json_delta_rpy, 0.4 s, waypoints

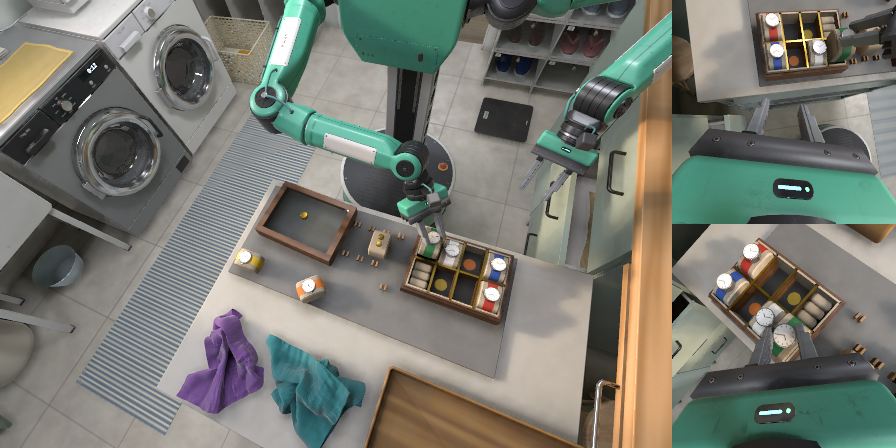R 583 256 123, 39 48 -79, 77 -63 0, 34. L 426 438 197, 55 -16 -82, -28 -96 0, 43. Camera 945 240 884, -36 -27 -89, -39 91 -12

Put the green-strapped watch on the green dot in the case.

{"right": {"position": {"x": 0.3, "y": -0.3, "z": -10.8}, "rotation": {"roll": 0.0, "pitch": 0.0, "yaw": -0.1}, "grip": 0.25}, "left": {"position": {"x": 0.0, "y": -0.2, "z": 0.1}}}
